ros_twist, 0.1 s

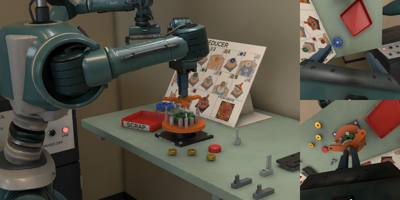R 463 48 154, 1 0 -100, -1 100 0, 11. L 439 319 223, 0 0 -100, -97 26 0, 110. Base. Camera -191 -1375 554, 34 90 -26, 93 -36 -4

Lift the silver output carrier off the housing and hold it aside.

right_twist: {linear: {x: -0.004, y: -0.114, z: 0.049}, angular: {x: 0.00, y: 0.00, z: 0.00}}
right_gripper: {position: 0.000}
left_twist: {linear: {x: 0.009, y: -0.095, z: -0.030}, angular: {x: 0.00, y: 0.00, z: 0.00}}
left_gripper: {position: 0.080}
cmd_vel: {linear: {x: 0.000, y: 0.000}, angular: {z: 0.00}}
